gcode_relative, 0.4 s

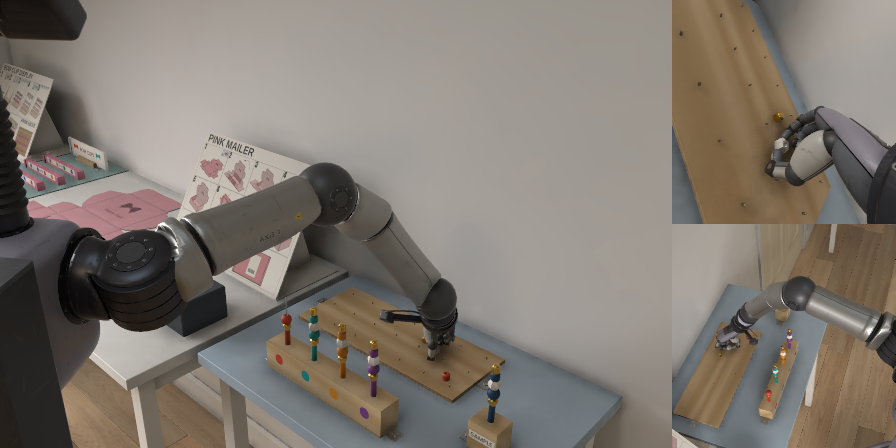R 475 -519 0, 0 1 -100, 99 -17 0, 8, tips 14 23 90, 15 50 92, 5 37 62, -8 34 55. Base. Camera -625 -527 764, 90 16 -41, 17 -99 -1

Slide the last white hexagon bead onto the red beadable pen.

G91 G1 X-3.3 Y10.1 Z27.5 A0.0 B-0.2 C-0.2 S4.5
M100 (thumb) -0.1 2.7 -0.5
M100 (index) 0.0 -1.3 -0.4
M100 (middle) 0.0 0.0 -1.0
M100 (ring) 0.0 1.0 -1.1
